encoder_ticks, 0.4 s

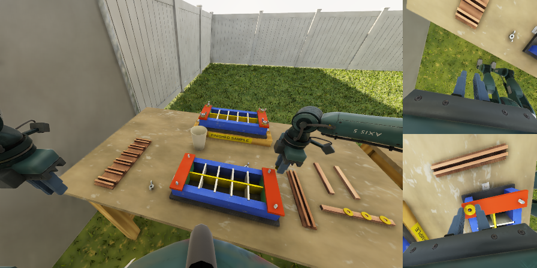R joints 103 61 -113 108 -87 77 -30, 436 -294 127, 0 0 -100, -97 25 0, 25. L joints 115 92 -103 131 -82 101 39, 298 369 215, 0 0 -100, -1 -100 0, 17. Torso joints 455. Base. Head 0 38. Camera 116 0 533, 79 0 -62, 0 -100 0
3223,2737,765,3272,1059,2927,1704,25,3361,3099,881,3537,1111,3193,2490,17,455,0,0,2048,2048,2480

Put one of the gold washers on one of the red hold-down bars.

3205,2718,765,3264,1050,2909,1716,0,3360,3100,881,3537,1111,3193,2489,17,455,0,0,2048,2048,2480
